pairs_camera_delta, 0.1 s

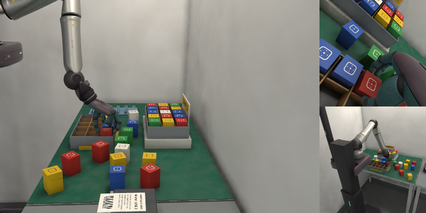R -216 93 1207, -2 96 28, 100 0 10, 50, tips 14 14 124, 24 79 125, 6 80 125, -10 42 58, -22 41 52. Base. Camera 520, 3 -96 -29

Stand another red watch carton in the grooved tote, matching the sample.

position x=+0 y=-10 z=-4 rotation rx=+0.0 ry=+0.3 rz=-0.1 grip=+1 thumb thumb_x=+0 thumb_y=+0 thumb_z=+0 index index_x=+0 index_y=+0 index_z=+0 middle middle_x=+0 middle_y=+0 middle_z=+0 ring ring_x=+0 ring_y=-2 ring_z=+7 little little_x=+1 little_y=-2 little_z=+4 | base forward=+0 left=+0 turn_left=+0.0
